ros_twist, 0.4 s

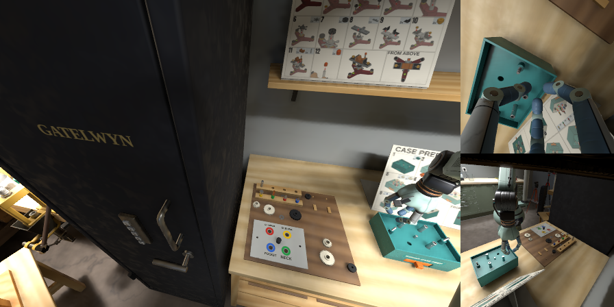R 504 -309 985, 4 -3 -100, 100 -5 4, 22, tips 0 -19 146, 16 10 146, -17 10 146. Base. Camera 53 227 1567, 74 15 -65, 20 -98 0

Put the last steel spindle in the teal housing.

twist: {linear: {x: 0.051, y: 0.207, z: 0.010}, angular: {x: 0.01, y: 0.02, z: 0.00}}
gripper: {position: 0.022}
thumb: {thumb_x: 0.000, thumb_y: 0.000, thumb_z: 0.000}
index: {index_x: 0.000, index_y: 0.000, index_z: 0.000}
middle: {middle_x: 0.000, middle_y: 0.000, middle_z: 0.000}
cmd_vel: {linear: {x: 0.000, y: 0.000}, angular: {z: 0.000}}
